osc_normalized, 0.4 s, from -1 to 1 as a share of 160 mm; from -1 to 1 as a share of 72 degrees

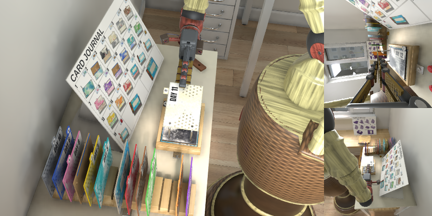R 385 103 921, -30 94 -16, 4 -16 -99, 2. Camera 99 953 1876, 24 -59 -77, -90 -43 5

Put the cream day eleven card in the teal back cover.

[-0.002, -0.002, -0.055, 0.000, 0.000, 0.000, 1.00]
